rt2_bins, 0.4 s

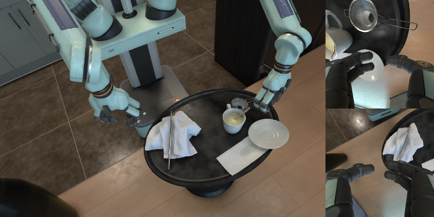R 696 -227 925, -8 3 -100, 36 93 0, 25, tips 0 -25 159, 15 23 160, -15 23 160. L 777 337 748, 13 -17 -98, -22 96 -20, 29, tips 0 27 158, 15 -25 160, -15 -25 160. Camera 1149 -163 1486, -61 11 -78, 37 92 -16

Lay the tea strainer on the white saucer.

0 128 128 128 128 128 128 214 128 128 128 128 128 128 128 128 128 151 117 124 132 130 225 205 128 128 128 128 128 128 128 128 128
